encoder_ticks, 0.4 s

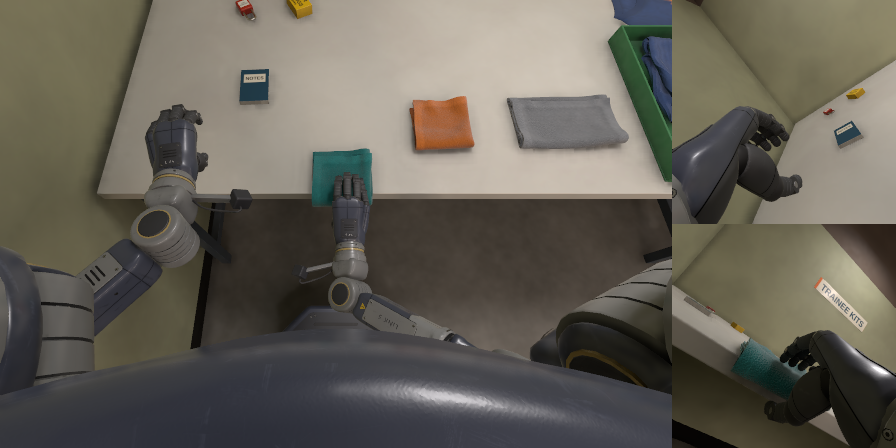R joints -25 -8 -27 65 -116 -61 128, 423 -13 3, 81 0 -59, 59 0 81, 58, tips 15 12 125, 21 84 126, 4 86 125, -12 87 122, -27 85 110. L joints 106 47 -138 121 131 48 -93, 453 253 172, 63 11 -77, -75 -13 -64, 49, tips 14 -15 125, 21 -79 126, 4 -79 126, -13 -80 122, -28 -82 109. Torso joints 649. Base. Head 0 69. Camera 88 1 684, 36 0 -93, 0 -100 0
1761,1961,1741,2788,729,1355,3501,58,15,12,125,21,84,126,4,86,125,-12,87,122,-27,85,110,3249,2579,480,3423,3539,2598,989,49,14,-15,125,21,-79,126,4,-79,126,-13,-80,122,-28,-82,109,649,0,0,2048,2047,2830

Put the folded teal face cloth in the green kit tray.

1760,1958,1751,2810,700,1349,3500,55,15,13,125,21,82,126,4,83,125,-12,80,122,-28,84,109,3249,2579,480,3423,3539,2597,989,50,15,-15,125,21,-79,126,4,-79,126,-13,-79,122,-28,-81,109,649,0,0,2048,2047,2830
